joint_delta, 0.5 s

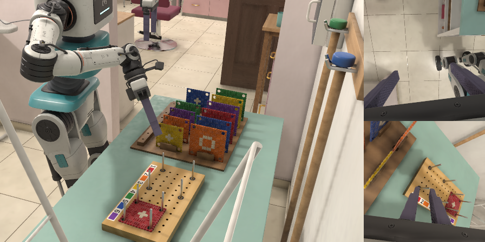R joints 73 73 -88 132 39 -90 45, 445 -384 137, 48 -39 -79, 17 -84 52, 24. L joints 97 98 -79 144 104 -101 47, 241 350 222, 0 0 -100, 0 -100 0, 128. Torso joints 391. Base. Camera 668 -1453 775, -12 87 -48, 98 17 6

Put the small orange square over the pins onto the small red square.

R551347569373742430612500 L451502545500501508498500 B500500500
